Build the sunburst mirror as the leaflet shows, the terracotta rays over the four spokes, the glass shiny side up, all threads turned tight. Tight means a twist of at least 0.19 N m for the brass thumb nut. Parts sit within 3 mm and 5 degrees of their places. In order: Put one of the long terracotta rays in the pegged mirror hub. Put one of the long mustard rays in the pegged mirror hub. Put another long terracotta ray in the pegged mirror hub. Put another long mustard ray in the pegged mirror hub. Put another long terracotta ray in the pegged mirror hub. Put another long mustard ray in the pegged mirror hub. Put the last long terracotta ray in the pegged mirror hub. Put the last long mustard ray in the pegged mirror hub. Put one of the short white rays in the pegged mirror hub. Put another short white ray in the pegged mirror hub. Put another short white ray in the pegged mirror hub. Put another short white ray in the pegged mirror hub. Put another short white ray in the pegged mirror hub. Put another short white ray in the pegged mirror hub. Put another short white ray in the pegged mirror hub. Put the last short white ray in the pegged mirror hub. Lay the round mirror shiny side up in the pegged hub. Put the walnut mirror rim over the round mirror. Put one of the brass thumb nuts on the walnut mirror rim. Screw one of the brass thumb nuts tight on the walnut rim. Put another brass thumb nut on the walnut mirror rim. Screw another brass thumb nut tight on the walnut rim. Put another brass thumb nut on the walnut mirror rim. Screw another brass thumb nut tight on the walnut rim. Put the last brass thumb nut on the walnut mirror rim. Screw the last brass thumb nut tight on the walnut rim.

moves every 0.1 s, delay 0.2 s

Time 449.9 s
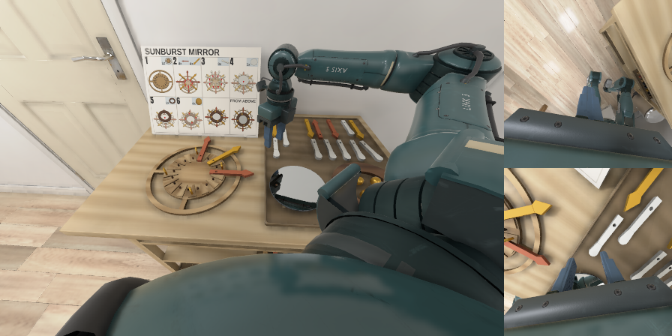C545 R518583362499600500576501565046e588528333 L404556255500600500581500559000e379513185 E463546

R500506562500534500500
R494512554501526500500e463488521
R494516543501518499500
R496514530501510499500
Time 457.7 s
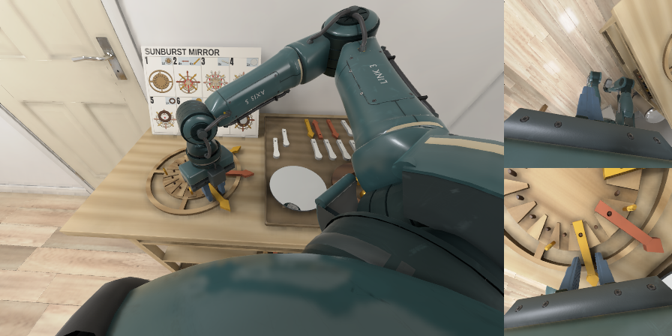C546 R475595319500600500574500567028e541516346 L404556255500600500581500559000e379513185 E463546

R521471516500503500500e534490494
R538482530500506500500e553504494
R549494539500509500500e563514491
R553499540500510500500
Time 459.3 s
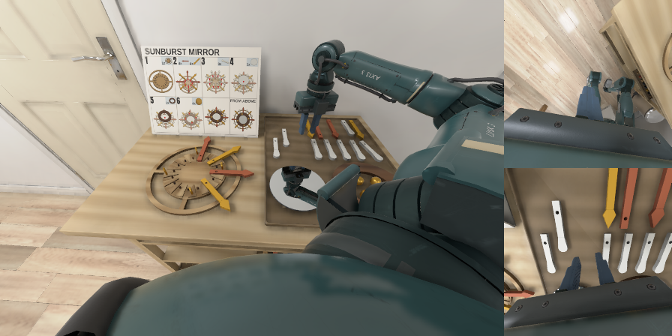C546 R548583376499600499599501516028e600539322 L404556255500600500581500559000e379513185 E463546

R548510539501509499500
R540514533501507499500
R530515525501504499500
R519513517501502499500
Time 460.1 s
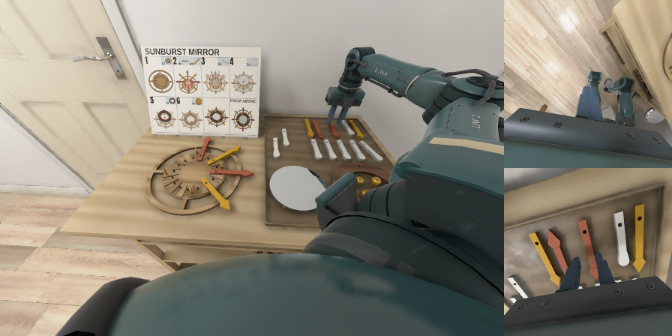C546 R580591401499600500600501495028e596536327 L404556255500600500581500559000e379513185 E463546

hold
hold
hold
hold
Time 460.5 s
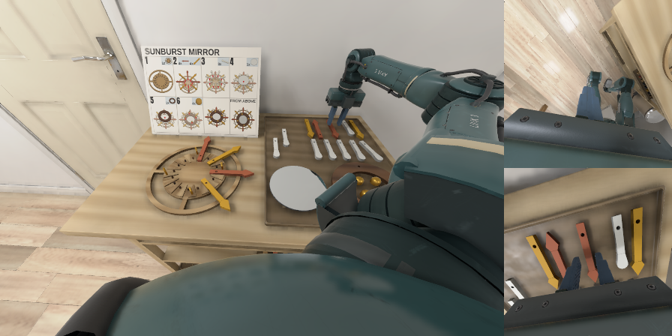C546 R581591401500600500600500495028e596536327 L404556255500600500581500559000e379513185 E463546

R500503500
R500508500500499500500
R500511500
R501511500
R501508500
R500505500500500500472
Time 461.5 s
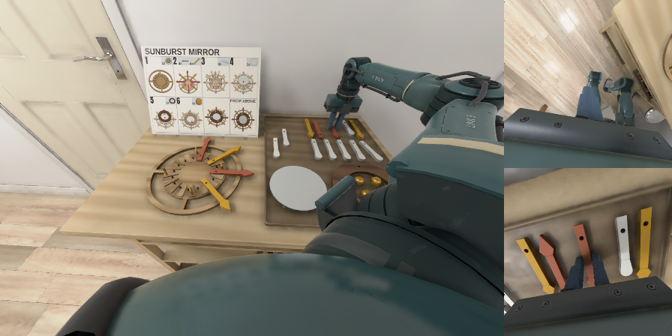C546 R581597401500600500600500496014e595537327 L404556255500600500581500559000e379513185 E463546

R499494499
R498486498
R492475494
R484468488
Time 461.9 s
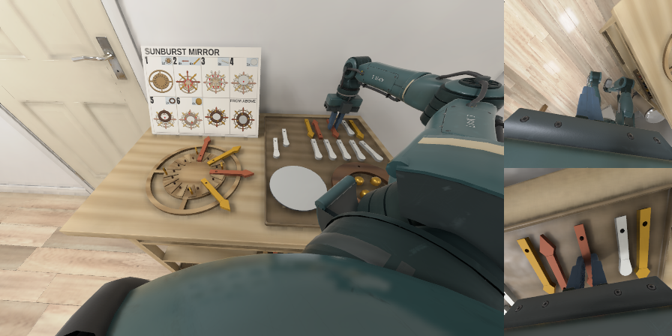C546 R581596401500600500600500496013e595537327 L404556255500600500581500559000e379513185 E463546

R469472478
R455483469499500500500
R448493463
R445498462499500500500
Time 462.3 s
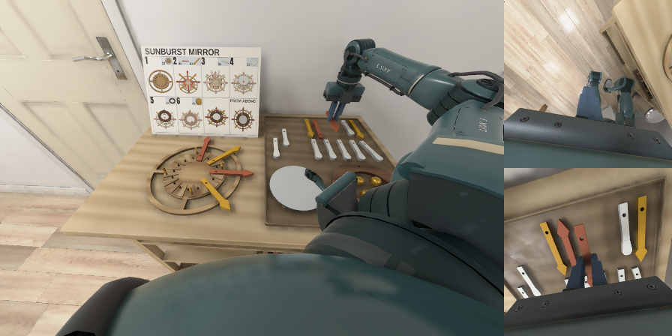C546 R573584396500600501600500496013e598537325 L404556255500600500581500559000e379513185 E463546

R445500461
R445501461
R445501462
R444501462e484489514
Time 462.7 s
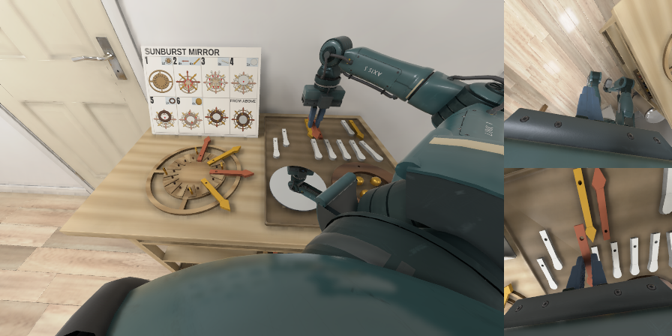C545 R549582380501600501600500496013e599538324 L404556255500600500581500559000e379513185 E463546

R444501461e480484517
R444501461
R445501462
R445501462
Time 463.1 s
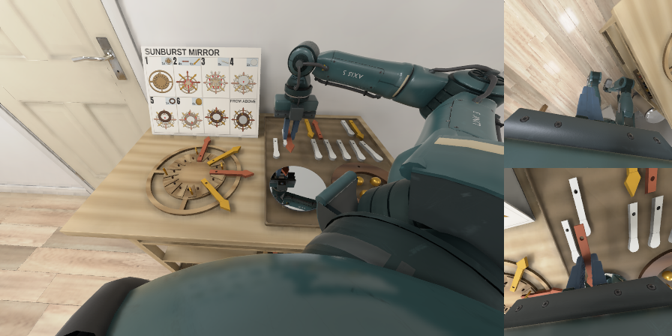C546 R526582363500600501600500496013e593533329 L404556255500600500581500559000e379513185 E463546

R444500461
R444500461e449480521
R444501461e443480518
R444501462e439482514
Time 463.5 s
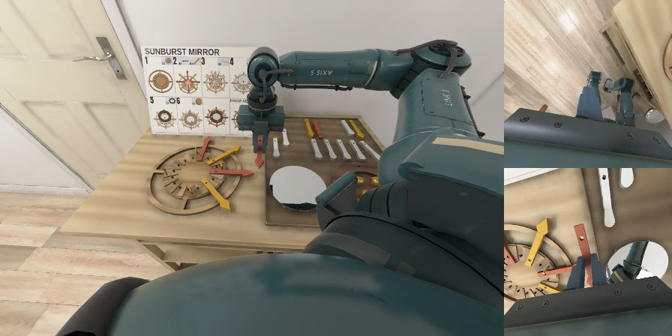C546 R502582346500600501600500496013e577526339 L404556255500600500581500559000e379513185 E463546

R444501462499501500500
R445501462
R448503464
R454505467
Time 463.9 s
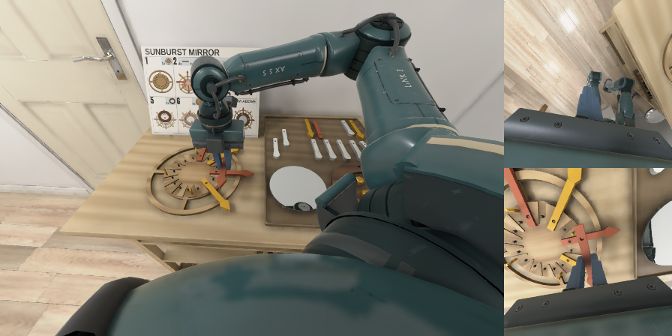C546 R478582329501600501600499496013e550518346 L404556255500600500581500559000e379513185 E463546

R464508475
R475509483
R486507491e484500496
R494504496
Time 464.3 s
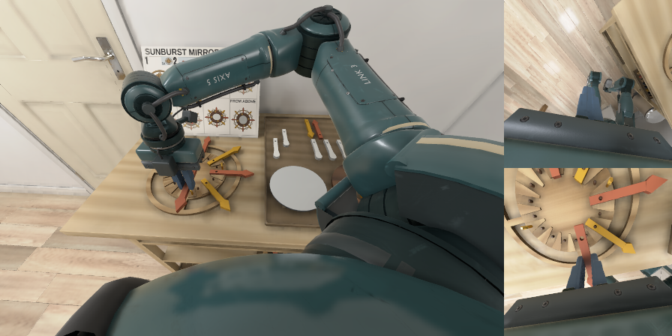C545 R458584316501600500600499496013e526517344 L404556255500600500581500559000e379513185 E463546

R498501499
hold
hold
hold
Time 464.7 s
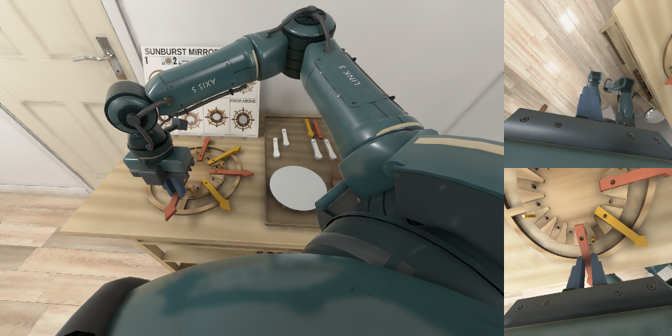C545 R454586313500600500600500495013e522516343 L404556255500600500581500559000e379513185 E463546

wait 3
R500506500
R500511500
R500516500
R500518501
R500515501
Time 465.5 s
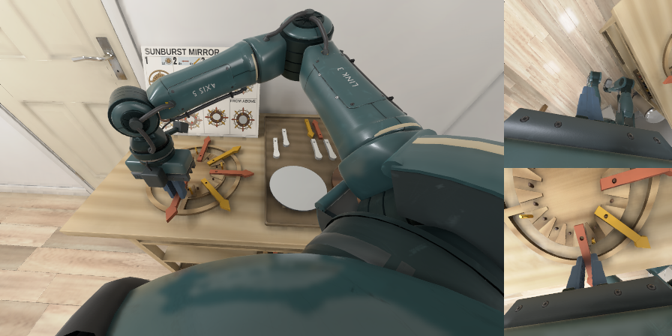C545 R454588313500600500600500495013e521518343 L404556255500600500581500559000e379513185 E463546

R500509500
R500506500
R500505500
R500503500
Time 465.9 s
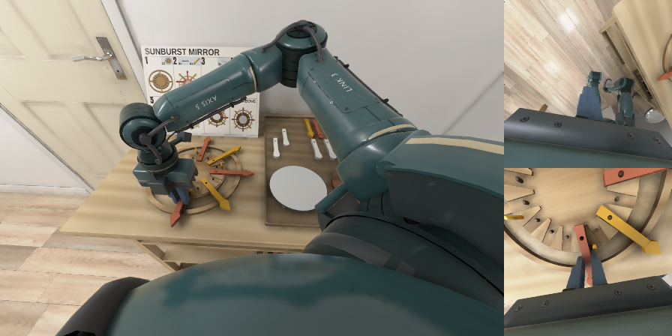C546 R454595313500600500600500496013e520521344 L404556255500600500581500559000e379513185 E463546

hold
R500501500
hold
R500501500500500500515
hold
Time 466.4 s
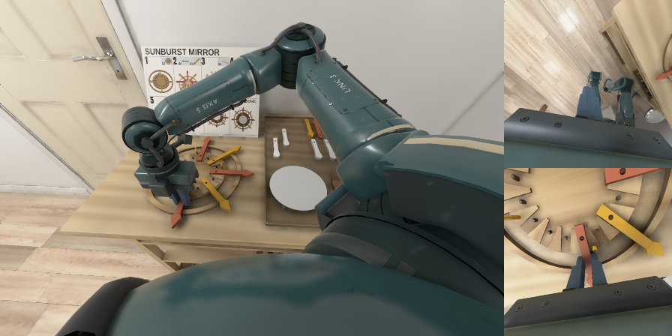C545 R454596313500600500600500496013e520521344 L404556255500600500581500559000e379513185 E463546

hold
hold
R500499500
R500493500
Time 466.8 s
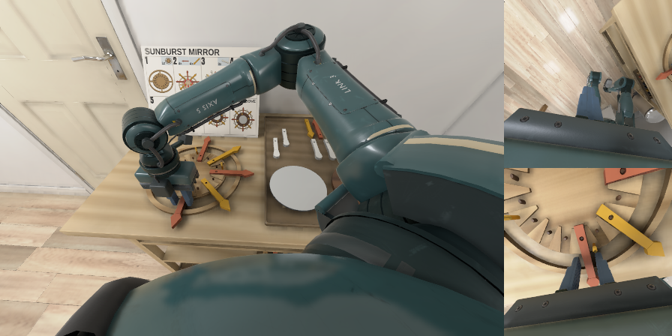C546 R454596313500600500600500496028e520521344 L404556255500600500581500559000e379513185 E463546

R501485501
R506474505
R513468511
R529477525
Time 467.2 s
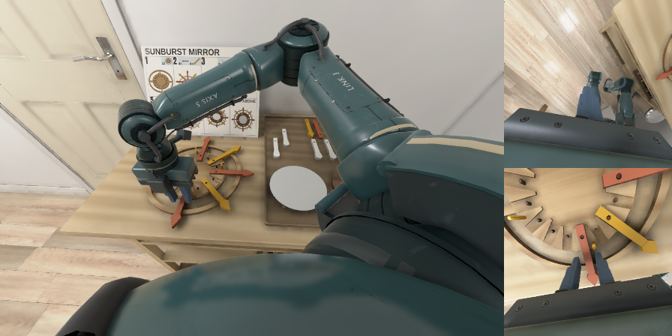C546 R455591313500600500600500496028e521520344 L404556255500600500581500559000e379513185 E463546

R544490538
R550497544e562505504
R551499544e562508499
R550500544e559510494
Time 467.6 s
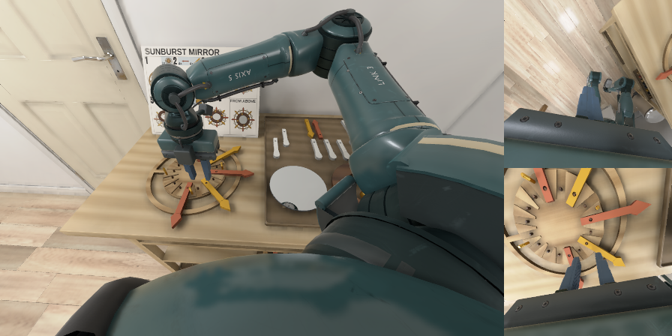C545 R469583326500600500600500495028e538517346 L404556255500600500581500559000e379513185 E463546

R551500544
R551500544
R551500544
R550500545
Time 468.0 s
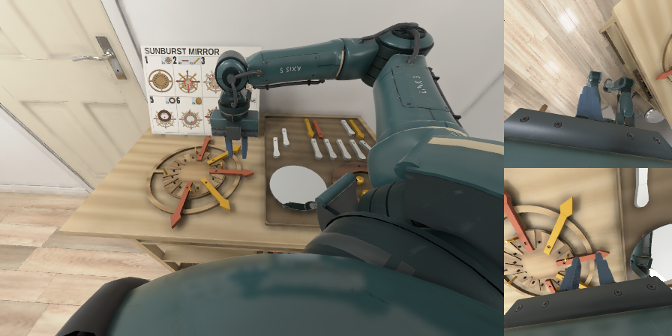C546 R492582346500600500600500496028e564522344 L404556255500600500581500559000e379513185 E463546

R550500545
R550500545e527509485
R551500545e521507487
R551499545e515507490
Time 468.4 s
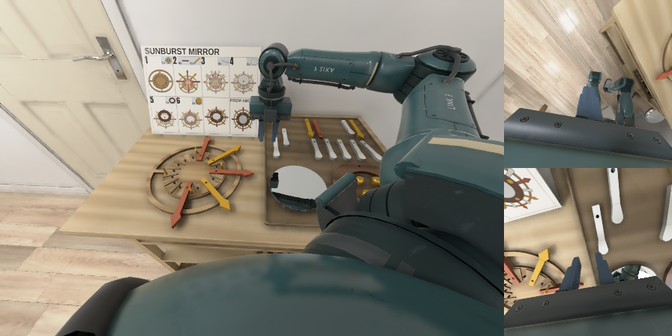C546 R514583365500600500600500496028e582529337 L404556255500600500581500559000e379513185 E463546

R550500544e511505492
R549503545
R548507544
R542512538501501500500
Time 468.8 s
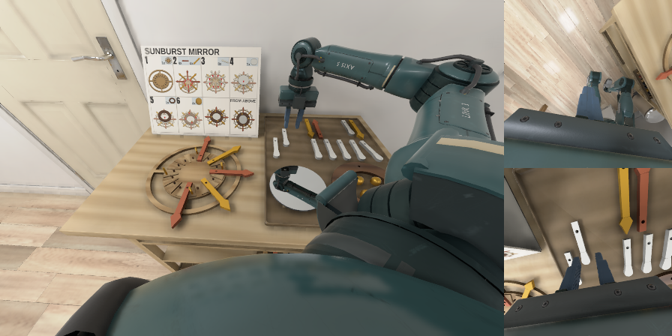C546 R536583385500600500600500496028e590532332 L404556255500600500581500559000e379513185 E463546

R534514531
R523513522
R513511514
R506507508
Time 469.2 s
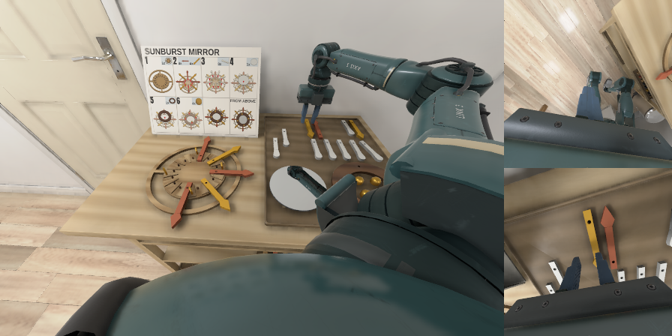C546 R554588400500600500600500495028e589533333 L404556255500600500581500559000e379513185 E463546

R502503504
R500501502
hold
hold
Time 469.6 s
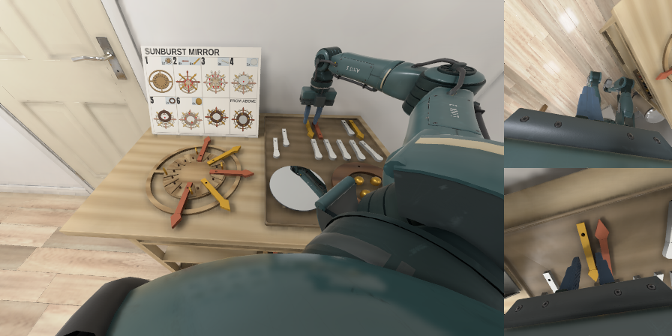C546 R557591403500600500600500495028e588534334 L404556255500600500581500559000e379513185 E463546

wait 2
R500500500500500500497
hold
R500502500500499500500
R500506500
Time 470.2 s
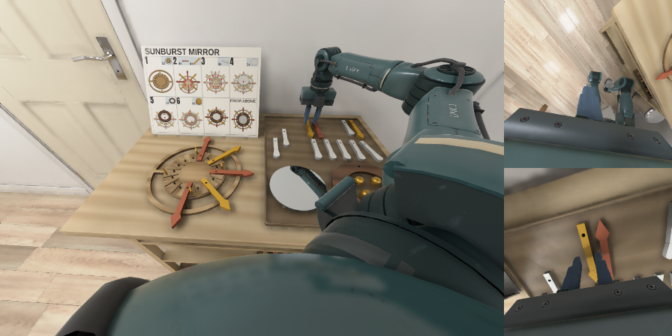C546 R557591403500600500600500495025e588534334 L404556255500600500581500559000e379513185 E463546

R500510500500499500500
R500512500
R500510500
R500507500
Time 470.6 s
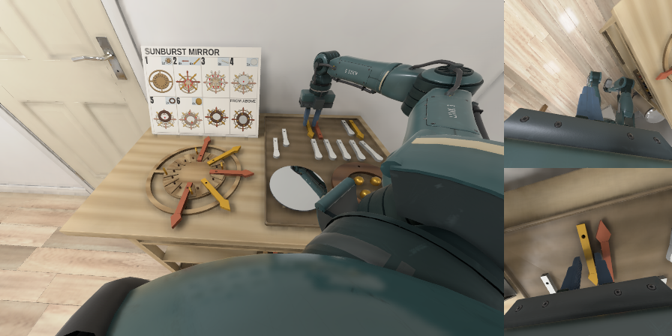C546 R557594403500600500600500496025e587534334 L404556255500600500581500559000e379513185 E463546

R500503500500500500475
R500501500
hold
hold
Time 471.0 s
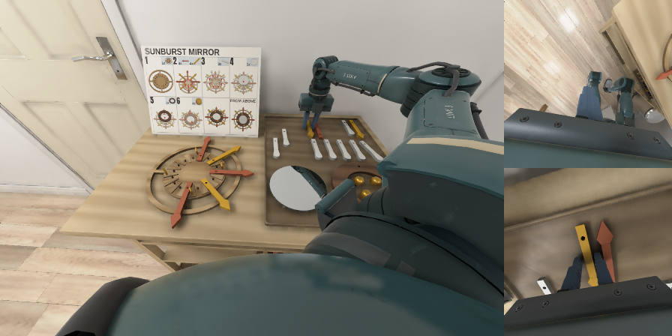C546 R557597403500600500600500496019e587535334 L404556255500600500581500559000e379513185 E463546

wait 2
R500496500
R499490499
R494480496
R486469491500501500500
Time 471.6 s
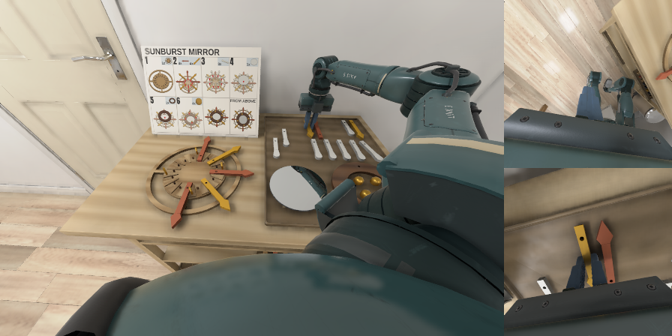C546 R557596403500600500600500496013e587535334 L404556255500600500581500559000e379513185 E463546

R473469482499504500500
R458479472499507500500e500493499
R448489465500509500500e497491501
R444496462500510500500e492493505
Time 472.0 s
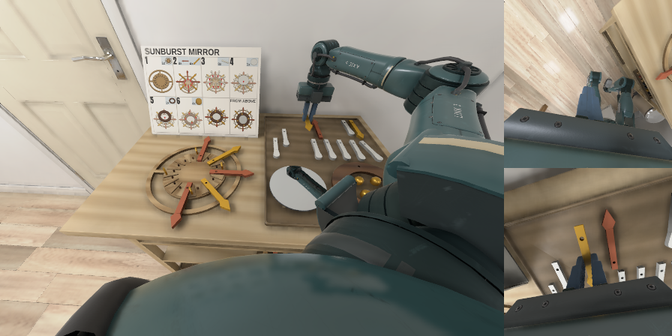C546 R550585398500600500600500493013e588533333 L404556255500600500581500559000e379513185 E463546

R443500462499511501500
R442501462499511501500
R442500462499512500500
R443500462499513500500
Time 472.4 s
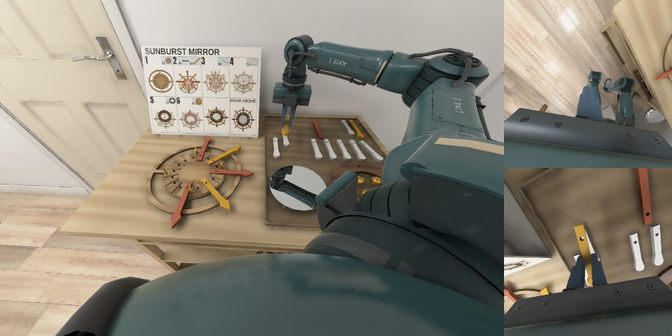C545 R526582383500600501598500479013e585530335 L404556255500600500581500559000e379513185 E463546

R443501462500513501500e466485514
R443501462499513501500
R443500462499514500500
R443500462500514500500
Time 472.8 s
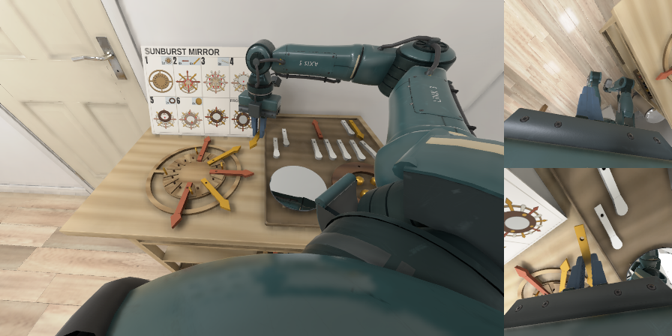C546 R501582366500600501592500461013e572525341 L404556255500600500581500559000e379513185 E463546

R443500463500513501500
R443500463500512501500e445488503
R443500463500511500500e443489499
R443500462500511501500e441492494
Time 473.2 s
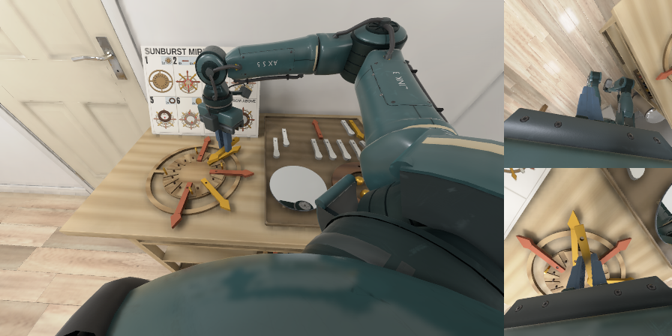C546 R476582349500600500582500443013e551520346 L404556255500600500581500559000e379513185 E463546

R446501464499510501500e443495490
R449503466499508501500
R457505471500505501500
R468508479500503500500
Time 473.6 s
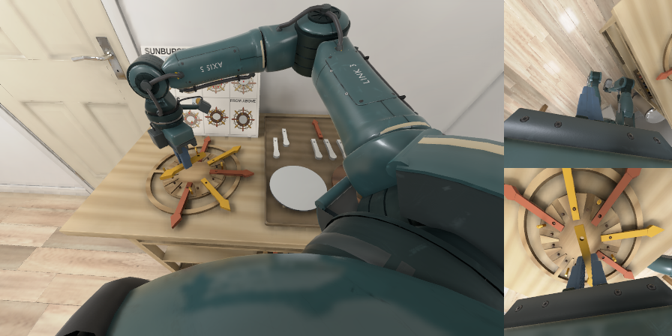C546 R451582332500600500572500431013e525516344 L404556255500600500581500559000e379513185 E463546

R480508488
R490506494
R496503498
hold
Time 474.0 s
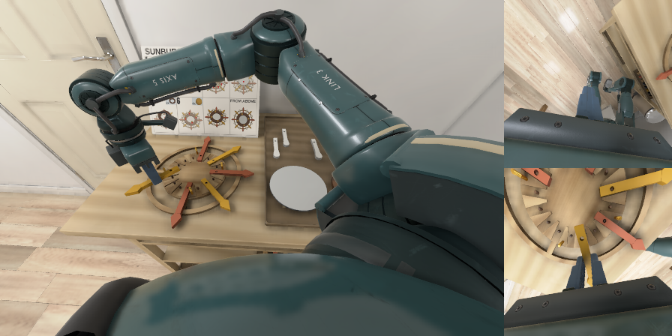C545 R437585322501600500568499427013e509517339 L404556255500600500581500559000e379513185 E463546

hold
hold
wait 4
R500505500
R500511500
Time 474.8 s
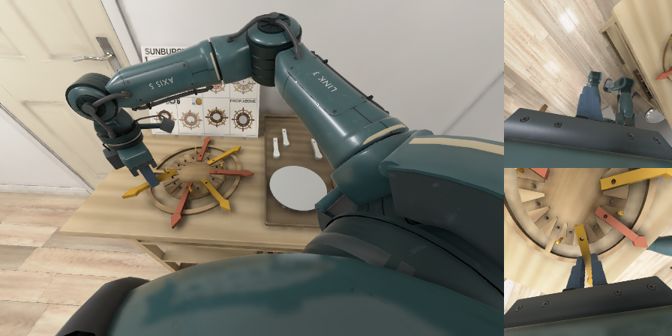C546 R435586322500600500568500427013e508518338 L404556255500600500581500559000e379513185 E463546

R501516501
R500518501
R500514501
R500509500
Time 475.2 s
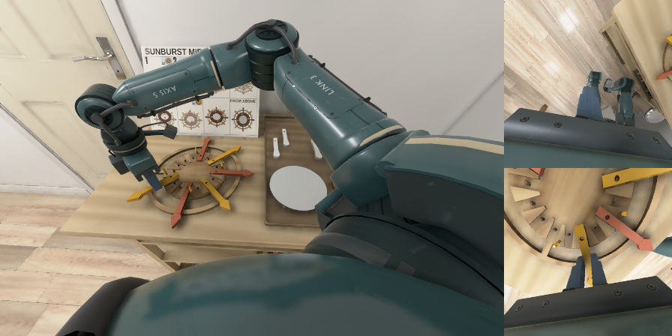C546 R436591322500600500568500427013e508520339 L404556255500600500581500559000e379513185 E463546

R500507500
R500506500
R500503500
hold
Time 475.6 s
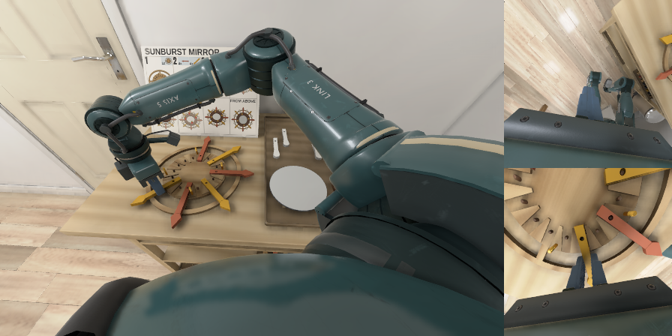C545 R436596322500600500568500427013e507522339 L404556255500600500581500559000e379513185 E463546

hold
R500501500500500500515
hold
hold
hold
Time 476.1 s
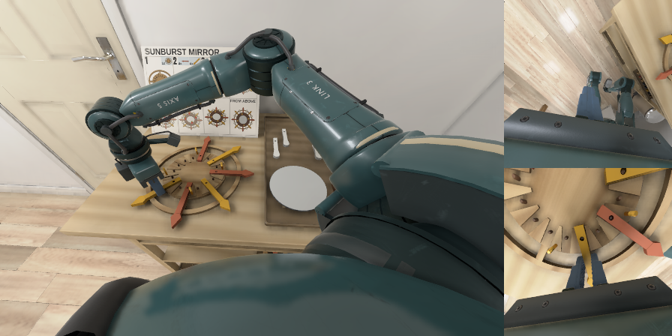C545 R436596322500600500568500427018e507523339 L404556255500600500581500559000e379513185 E463546

hold
R500500500
R500496500
R500490500
R504480502
R510470506500499500500
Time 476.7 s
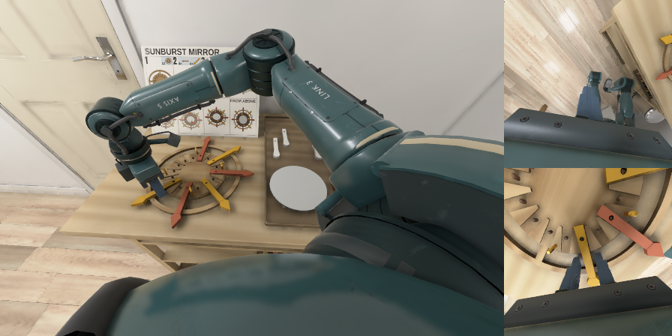C546 R436596322500600500568500427028e507522339 L404556255500600500581500559000e379513185 E463546

R524471514500497500500
R542483525500495500500
R554494533500493500500
R558499535500491500500
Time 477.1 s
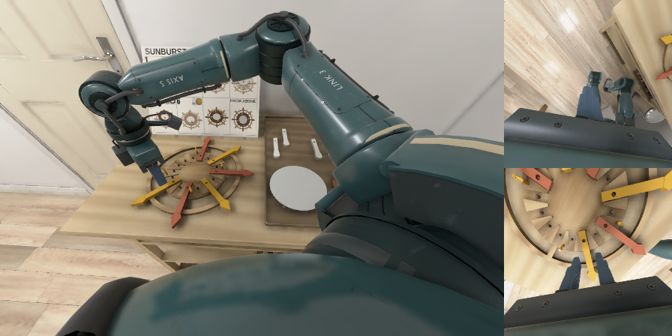C545 R441585325500600500570500428028e514517341 L404556255500600500581500559000e379513185 E463546

R558500534500490499500
R558500534500489499500e560506502
R558500534500489500500e559507497
R558500534500489500500e557511493
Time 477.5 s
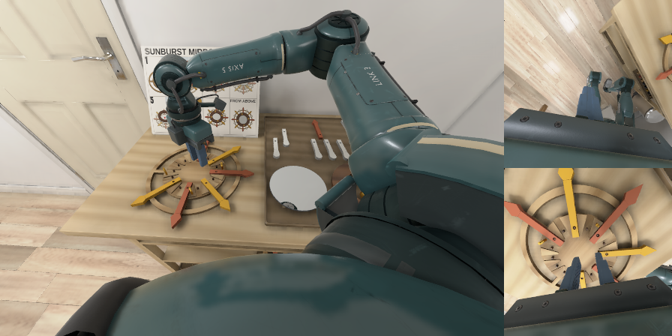C546 R466583340500600500578500438028e540518346 L404556255500600500581500559000e379513185 E463546

R558500534500488499500e553512489
R557500535500487499500e549513486
R557500535500487500500e544514484
R558500535500488499500
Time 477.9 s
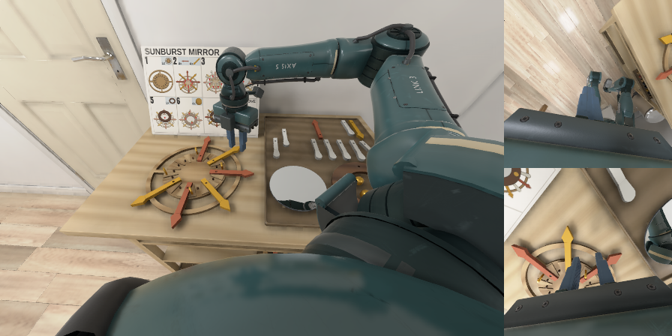C546 R491583355499600500588500452028e566523343 L404556255500600500581500559000e379513185 E463546

R558500534501488499500
R557500535501488500500
R557500535500488500500
R558500534500488499500
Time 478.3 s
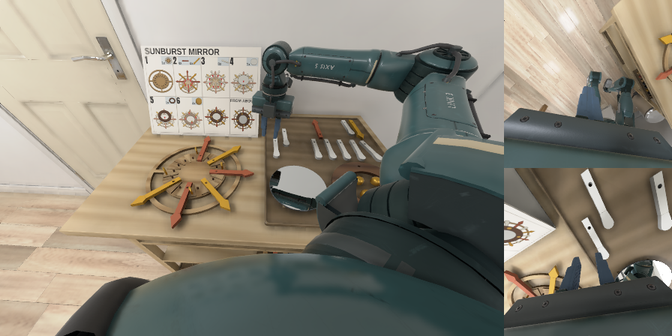C546 R517583371500600500595500470028e584529336 L404556255500600500581500559000e379513185 E463546

R557502534501490499500
R556505535501491500500
R552509532501492500500
R544513527501494500500
